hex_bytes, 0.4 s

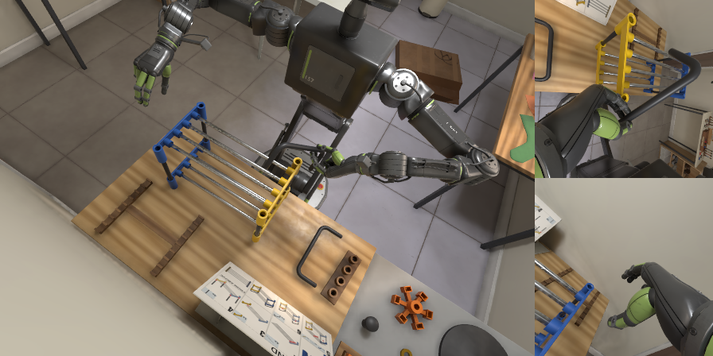R -259 638 579, -24 90 -36, -35 -42 -84, 82, tips 15 -1 125, 24 95 126, 6 95 126, -10 40 66, -22 39 59. L 233 696 459, -53 22 82, 42 -77 48, 10, tips 15 -34 124, 23 -59 125, 5 -59 125, -10 -43 56, -22 -42 51. Base. Camera 1037, 10 89 45, 99 -11 0

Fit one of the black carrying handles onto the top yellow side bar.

80080080080080080024380080080080080080080080080080080080080080080091E8D282A7E8A274F9FFF7F080580B800800800800800800800800800800800800800800800
